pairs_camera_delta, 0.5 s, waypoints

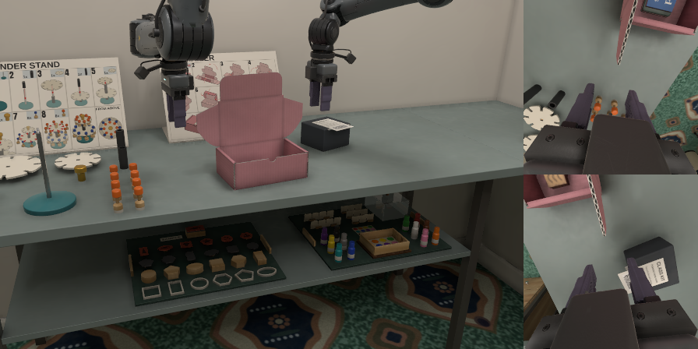R 172 -208 1455, -1 93 38, -41 -35 84, 50. L -222 -144 1289, -1 93 37, 42 34 -84, 50. Base. Camera 522, 1 -93 -38

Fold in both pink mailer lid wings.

R: position x=-65 y=+5 z=-29 grip=-40 | L: position x=+63 y=-16 z=+24 rotation rx=+0.0 ry=+0.0 rz=+0.1 grip=-40 | base forward=+0 left=+0 turn_left=+0.0
